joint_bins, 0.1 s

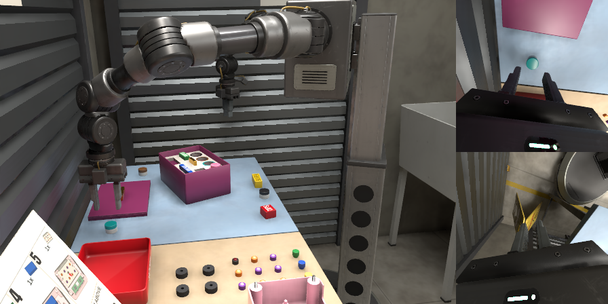R joints 94 40 -113 114 -70 -6 -75, 461 -280 132, 0 0 -100, -84 54 0, 19. L joints 92 53 -126 73 -57 11 -136, 525 536 82, 0 0 -100, -93 -36 0, 45. Torso joints 808. Base. Camera -83 1327 553, 30 -89 -33, -95 -31 -2

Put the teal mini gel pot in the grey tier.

128 128 128 128 128 128 128 44 122 126 128 123 133 128 127 105 128 128 128 128
